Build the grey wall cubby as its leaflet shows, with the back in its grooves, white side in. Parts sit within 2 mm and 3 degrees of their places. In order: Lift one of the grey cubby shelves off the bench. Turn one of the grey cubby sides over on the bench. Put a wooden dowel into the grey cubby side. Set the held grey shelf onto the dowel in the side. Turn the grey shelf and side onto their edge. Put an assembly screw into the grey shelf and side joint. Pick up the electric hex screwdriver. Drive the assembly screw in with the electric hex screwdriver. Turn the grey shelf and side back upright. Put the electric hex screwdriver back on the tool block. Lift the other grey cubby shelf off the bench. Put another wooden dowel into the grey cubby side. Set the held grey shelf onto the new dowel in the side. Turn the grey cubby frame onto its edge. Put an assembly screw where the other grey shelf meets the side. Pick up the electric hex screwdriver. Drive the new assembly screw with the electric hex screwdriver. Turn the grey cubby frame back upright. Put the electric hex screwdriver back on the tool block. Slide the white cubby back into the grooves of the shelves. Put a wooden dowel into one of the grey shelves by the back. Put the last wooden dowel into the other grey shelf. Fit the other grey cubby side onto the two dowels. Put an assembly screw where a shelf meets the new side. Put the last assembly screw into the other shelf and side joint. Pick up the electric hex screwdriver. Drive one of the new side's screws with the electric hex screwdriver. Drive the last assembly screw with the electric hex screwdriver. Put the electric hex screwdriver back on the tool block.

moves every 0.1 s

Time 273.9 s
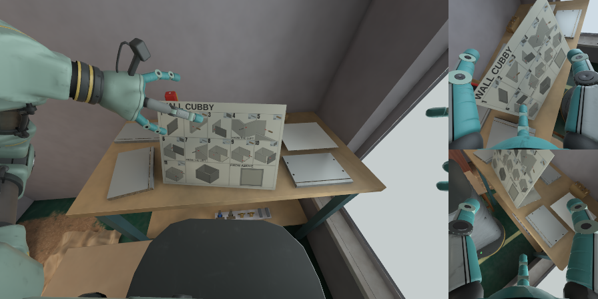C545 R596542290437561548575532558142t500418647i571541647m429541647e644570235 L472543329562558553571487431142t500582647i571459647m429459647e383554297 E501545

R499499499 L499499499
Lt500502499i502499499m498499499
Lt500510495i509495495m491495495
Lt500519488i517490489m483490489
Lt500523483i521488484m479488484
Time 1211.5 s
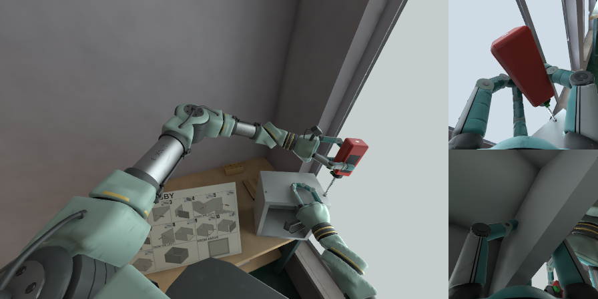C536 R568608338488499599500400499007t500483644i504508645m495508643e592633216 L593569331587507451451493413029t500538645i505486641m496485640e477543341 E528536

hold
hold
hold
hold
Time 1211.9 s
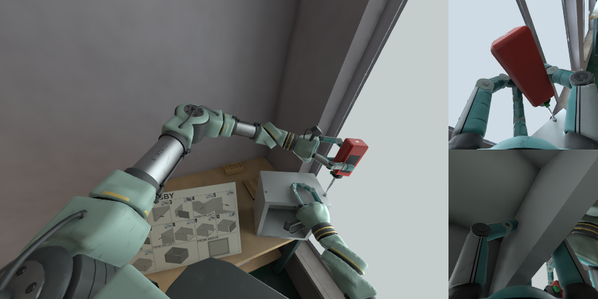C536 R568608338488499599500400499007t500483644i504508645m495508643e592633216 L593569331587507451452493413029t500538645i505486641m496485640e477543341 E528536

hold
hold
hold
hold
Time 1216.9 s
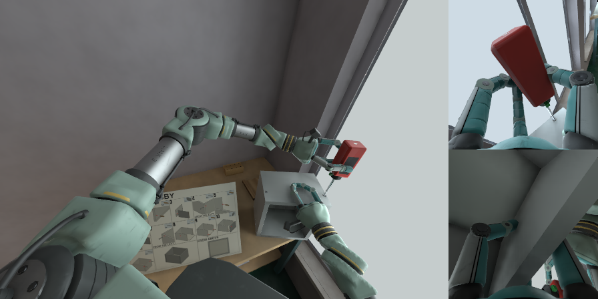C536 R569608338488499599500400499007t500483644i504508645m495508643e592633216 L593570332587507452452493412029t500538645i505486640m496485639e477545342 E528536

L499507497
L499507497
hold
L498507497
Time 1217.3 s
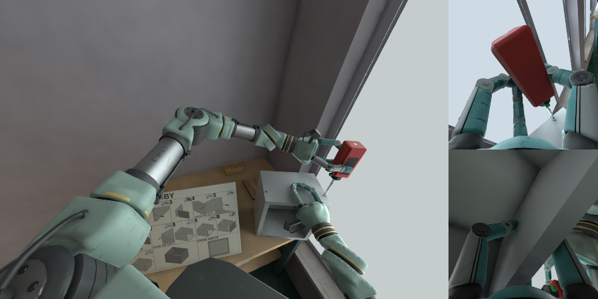C536 R569608338488499599500400499007t500483644i504508645m495508643e592633216 L593571331587507452452493412029t500538645i505486640m496485639e477545342 E528536

L498507497
hold
L499507498
L499508498
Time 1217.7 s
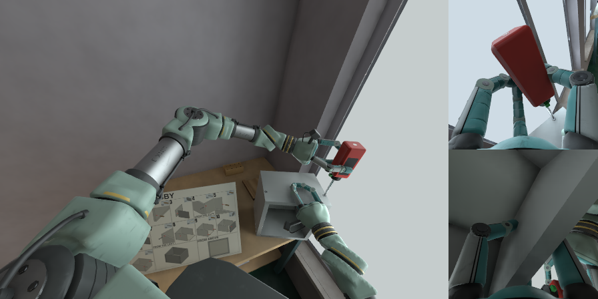C536 R569608338488499599500400499007t500483644i504508645m495508643e592633216 L593571331587507452452493412029t500538645i505486640m496485639e477545342 E528536

hold
hold
L499508497
hold
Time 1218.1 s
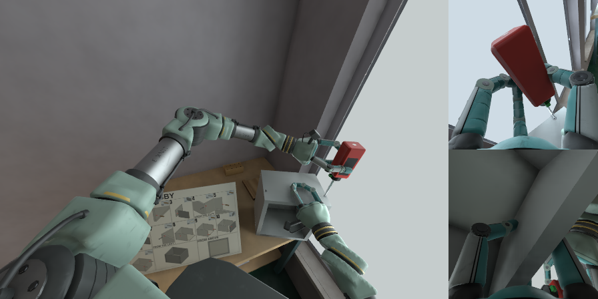C536 R569608338488499599500400499007t500483644i504508645m495508643e592633216 L593571331588507452453493412029t500538645i505486640m496485639e477546342 E528536

hold
hold
L499508497
L499509497
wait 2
L499510498
hold
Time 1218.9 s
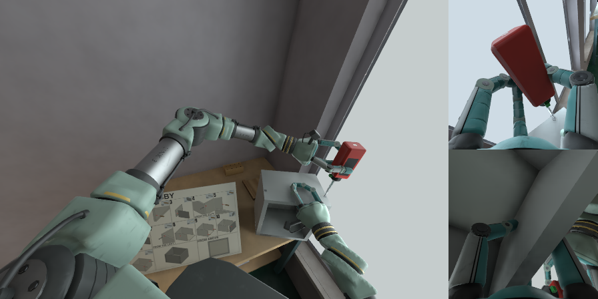C536 R569609339488499599500400499007t500483644i504508645m495508643e592633216 L593571331587507452452493412029t500538645i505486640m496485639e477546342 E528536

hold
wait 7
L499508498
L499506498
L499502498
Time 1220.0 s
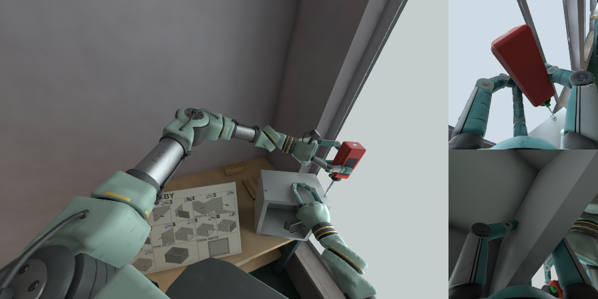C536 R569608339488499599500400499007t500483644i504508645m495508643e592633216 L593571331587507452452492412029t500538645i505486640m496485639e477546342 E528536

L499497497
L499488497
L498478498
R499502498 L496463500501504499500
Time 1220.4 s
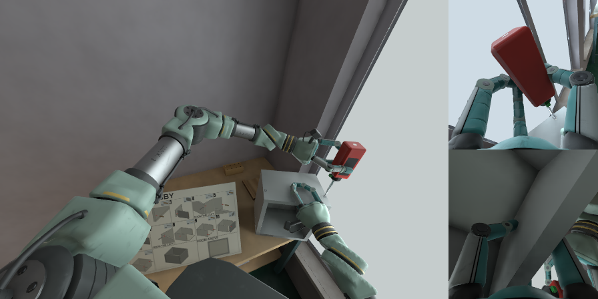C536 R568608338488499599500400499007t500483644i504508645m495508643e591633215 L593571331587509452452493412029t500538645i504486640m495485639e476544341 E528536

R499501498t500530480i465475461m532477466 L492447505501503497500
R499499498t500511495i485490490m513491491 L483444516503500495500
Rt500499500i501500500m499500500 L474447528504498492500
Rt500498500i501501500m498501500 L464450540505496488500
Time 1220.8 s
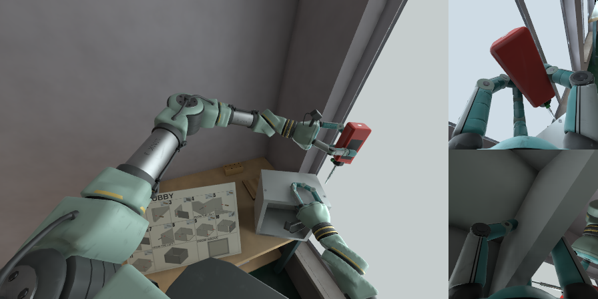C536 R568608338488500599500400500010t500482645i505509646m494509643e592633215 L589555334587506451451497413029t500538645i504486640m495486640e473536341 E528536

R499499499t500497500i502501499m498501500 L456455547506495486500
Rt500497500i502501499m497501500 L449462551506494485500
Rt500486501i519507500m485505502 L444468552506493484500
Rt500481502i528512500m475510503 L439476550505492484500e458513504
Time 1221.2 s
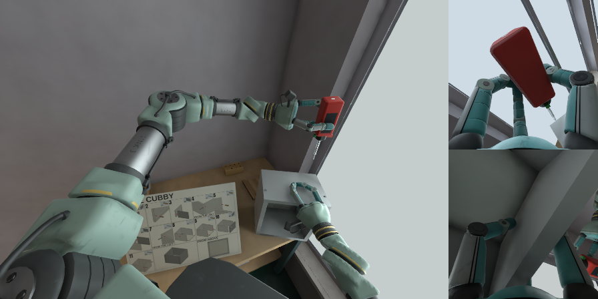C536 R568609338487500599500400500020t500476645i509511646m490511644e592633215 L576543349590495456456509410029t500538645i504486640m495486640e461535342 E528536

Rt500485501i526509500m476509502 L435483548504492484500
R500497498t500494500i514504500m486505501 L431491545503492485500
Ri504500500 L429497541503492486500
R500497499t500501500 L426504536502492487500
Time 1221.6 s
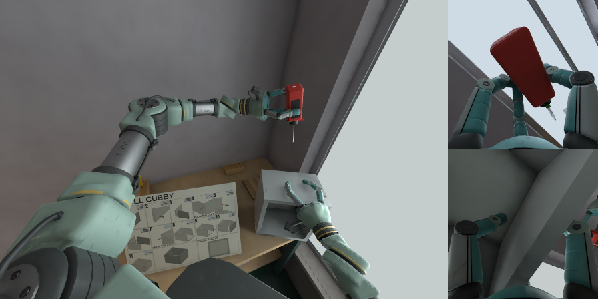C536 R568608338487500599500400500059t500462646i533519646m468519646e593632215 L559539363591484462465518408029t500538645i504486640m495486640e446540342 E528536

R500497499 L424510530501491489500
L421515524499490490500
L420519518498490492500
R500497498 L420522512497490494500
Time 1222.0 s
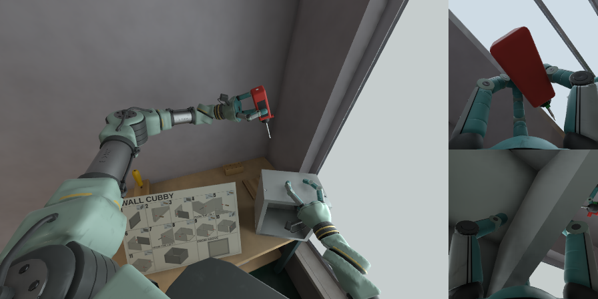C536 R569608338487500599500400500058t500463646i533519646m468519646e593632215 L533543374592472472478522405029t500538645i504486640m495486640e429548340 E528536

R500497497 L420525506496490496500e440517477
R501497491 L421526501496489498500e439515471
R503498483 L422528496495489499500e441511469
R504499471 L423529493495489501500
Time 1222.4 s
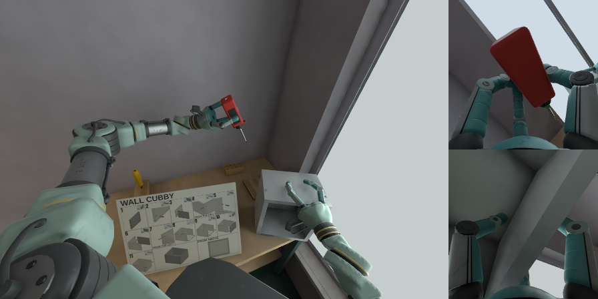C536 R569607336487500599500400500058t500463646i533519646m468519646e594632214 L509551376593468484490519402029t500538645i504486640m495486640e410553332 E528536

R506499461 L423529489494489502500
R506499454 L424530487494488503500
R507498450 L424531485494488504500
R507498449 L425532484494488505500
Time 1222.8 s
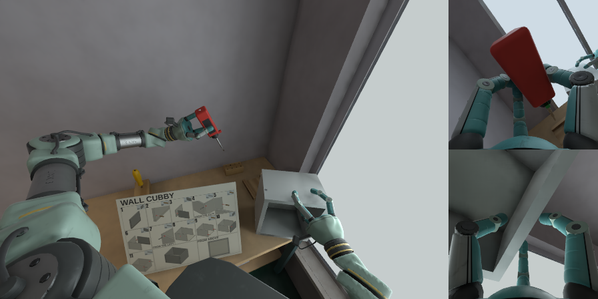C536 R571607324487500599500400501058t500463646i533519646m468519646e596632203 L486560374595470498502512401029t500538645i504486640m495486640e393555319 E528536

R506498451 L425532483493488506500
R505499460 L426533483493488507500
R504499470 L426534482493488508500
R503499481 L427535483493488508500
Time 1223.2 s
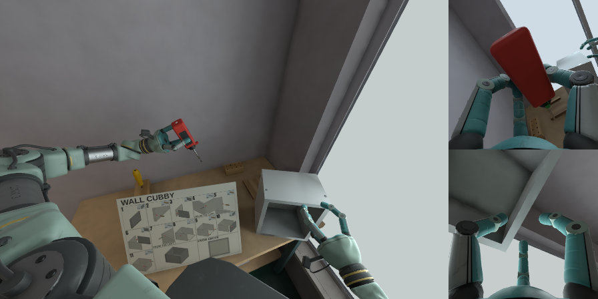C536 R572607313487501599500400501058t500463646i533519646m468519646e598630190 L466570371596475511513507401029t500538645i504486640m495486640e380556304 E528536

L427536483493489509500
L427537484493489509500
L427538484493489509500
L428539485493489509500
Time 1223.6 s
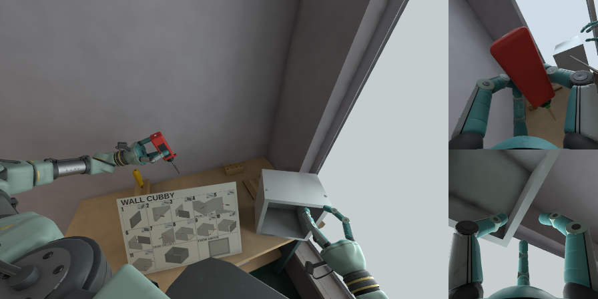C536 R573607310487500599500400500058t500463646i533519646m468519646e598630187 L441583366596487525526501403029t500538645i504486640m495485640e373554292 E528536

L429540486493489509500
L430541488493489509500
L431542489493490509500
L433542491494490508500
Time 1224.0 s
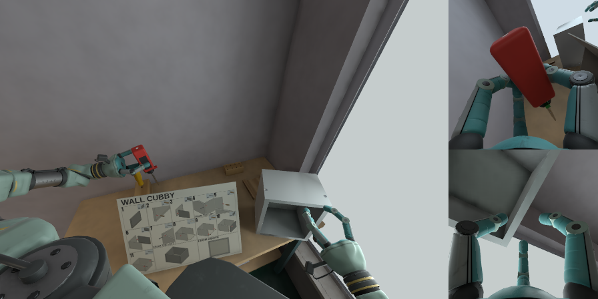C536 R573607310487500599500400500058t500463646i533519646m468519646e598630187 L419596364593497537537497407029t500538645i504486640m495485640e371553287 E528536

L438540493494491508500
L449533495495493507500
L462524496497495505500
L478514497498497503500
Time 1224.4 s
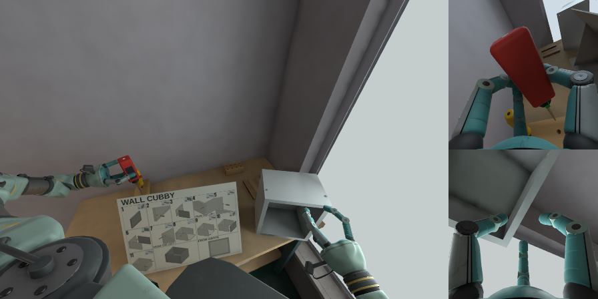C536 R573607310487500599500400500058t500463646i533519646m468519646e598630187 L403607362590506544544494410029t500538645i504486640m495485640e373555291 E528536

hold
L497501498
hold
L500498499500499500500
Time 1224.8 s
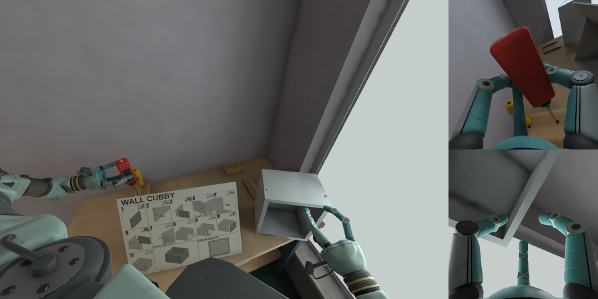C536 R573607310487500599500400500058t500463646i533519646m468519646e598630187 L399610362589508545546494411029t500538645i504486640m495485640e373556292 E528536

hold
hold
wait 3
R501499498 L501497497
L502496497
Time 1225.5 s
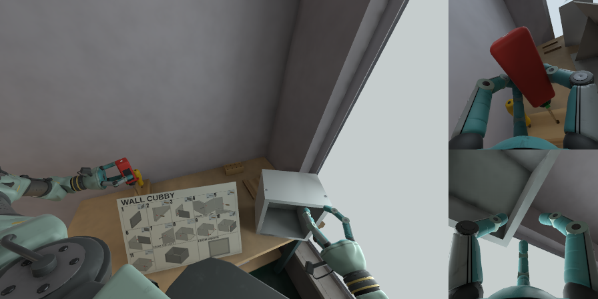C536 R573607310487500599500400500058t500463646i533519646m468519646e598630187 L399610362589508546546494412029t500538645i504486640m495485640e373556292 E528536

R502499498
hold
hold
hold
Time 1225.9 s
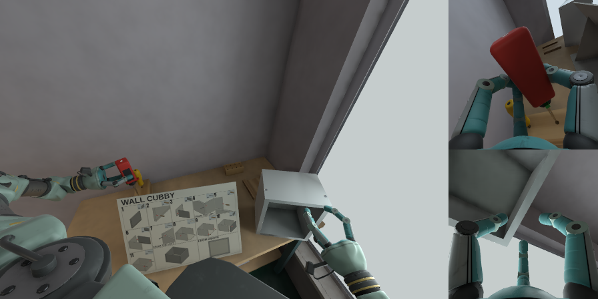C536 R573607310487500599500400500058t500463646i533519646m468519646e599630187 L399610362589508546546494412029t500538645i504486640m495485640e373556292 E528536

hold
Le501499506
hold
hold
Re499500501 Le503497507
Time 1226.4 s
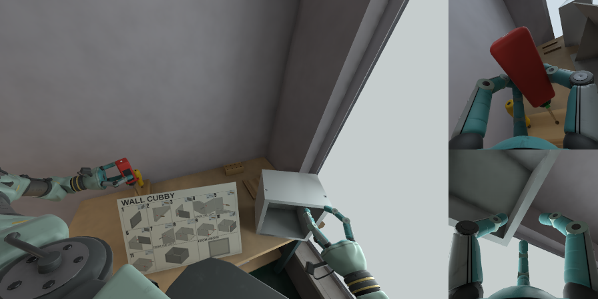C536 R573607310487500599500400500058t500463646i533519646m468519646e599630187 L399610362589508546546494411029t500538645i504486640m495485640e373556292 E528536

hold
hold
Le502497505
hold
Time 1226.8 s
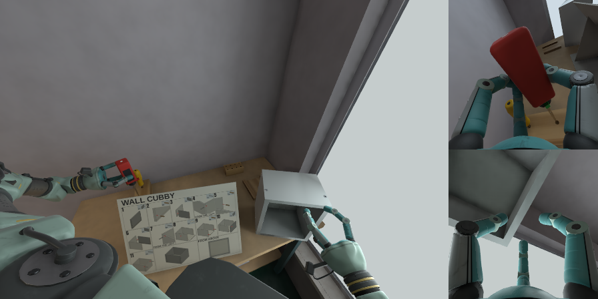C536 R573607310487500599500400500058t500463646i533519646m468519646e598630187 L399611362589508546546494412029t500538645i504486640m495485640e374555294 E528536

Re500500502 Le503498506
hold
hold
Le502498505
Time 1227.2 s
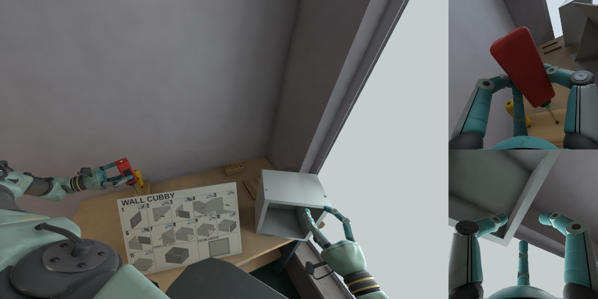C536 R573607310487500599500400500058t500463646i533519646m468519646e598630187 L399610362589508546546494412029t500538645i504486640m495485640e375554295 E528536

hold
hold
Le502498505
Re500500502 Le503499506
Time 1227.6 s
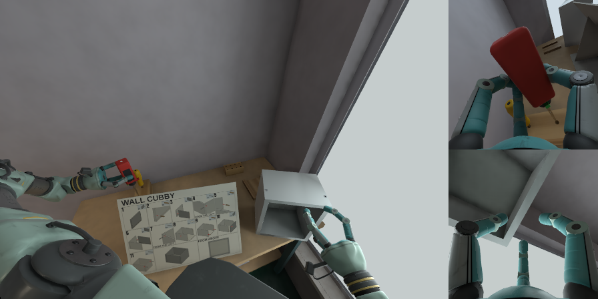C536 R573607310487500599500400500058t500463646i533519646m468519646e598630187 L399610362589508546546494412029t500538645i504486640m495485640e375554296 E528536

hold
hold
hold
hold
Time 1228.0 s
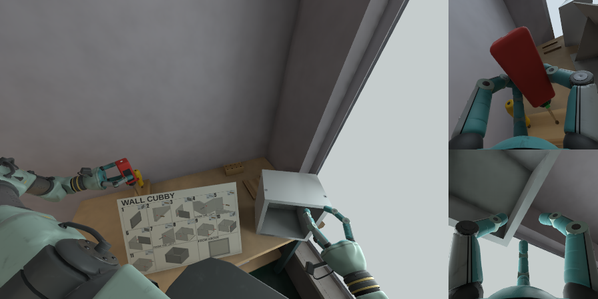C536 R573607310487500599500400500058t500463646i533519646m468519646e599630187 L399611362589508546546494412029t500538645i504486640m495485640e376553297 E528536

hold
hold
hold
L501501498
L501504498
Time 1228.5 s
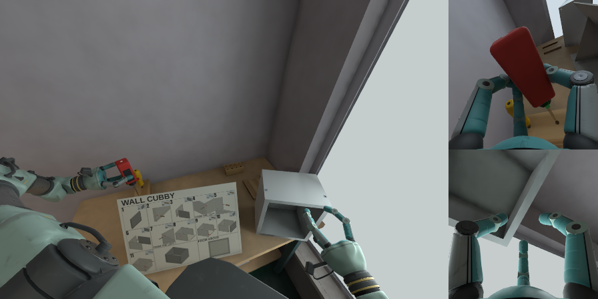C536 R573607310487500599500400500058t500463646i533519646m468519646e599630187 L400611362589508546546494412029t500538645i504486640m495485640e376553297 E528536

L502509498501500500500
L502513497
L502513497
L502511497501500500500
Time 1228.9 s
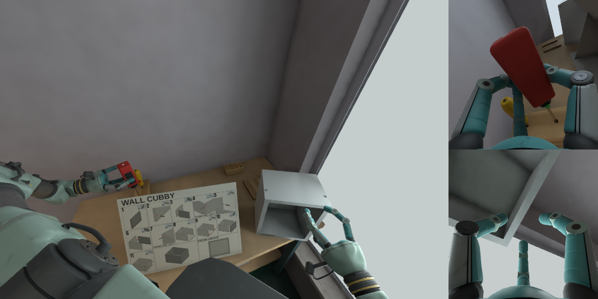C536 R573607310487500599500400500058t500463646i533519646m468519646e599630187 L400615361589507546546495411029t500538645i504486640m495485640e376557297 E528536

L501506498
hold
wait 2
L501498498
L501499499
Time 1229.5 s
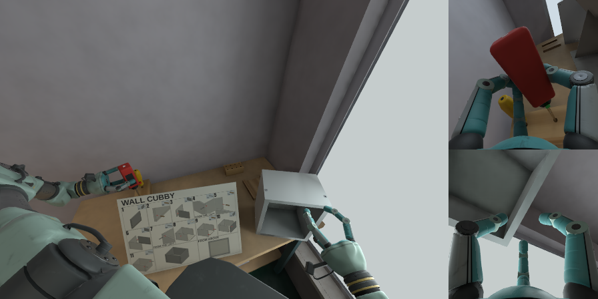C536 R573607310487500599500400500058t500463646i533519646m468519646e599630187 L400616361589507546546495411029t500538645i504486640m495485640e376559298 E528536

L501501499501500499500
L501504499
L501507498
L500511498
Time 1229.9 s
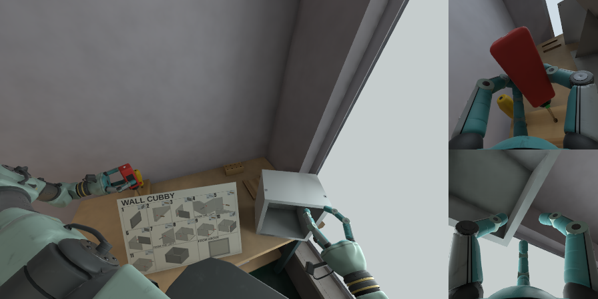C536 R573607310487500599500400500058t500463646i533519646m468519646e599630187 L400618362589506546546496411029t500538645i504486640m495485640e377561298 E528536

L500517498
L501523498
L501528499
L501530499
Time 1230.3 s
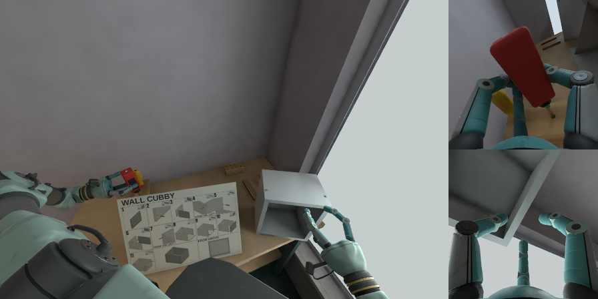C536 R573607310487500599500400500058t500463646i533519646m468519646e599630187 L400623361589506546546496411029t500538645i504486640m495485640e378568299 E528536

L501527499
L501522498
L501513498500499500500
hold
